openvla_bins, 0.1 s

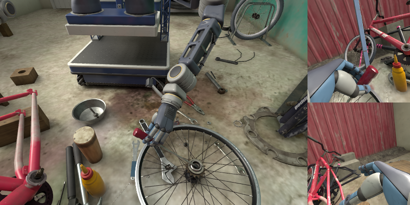R -642 -243 550, 56 78 -26, -74 33 -58, 81, tips 13 -10 103, 18 89 104, 3 90 105, -11 90 102. L -19 106 449, -55 77 34, -4 -43 90, 20, tips 12 -18 105, 18 -50 105, 3 -50 105, -11 -48 102. Camera 598, -1 -74 -67

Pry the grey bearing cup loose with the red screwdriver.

128 128 128 128 128 128 255 128 128 128 128 128 128 128 128 128 128 128 128 127 128 128 128 128 128 16 128 128 128 128 128 128 128 128 128 128 128 128
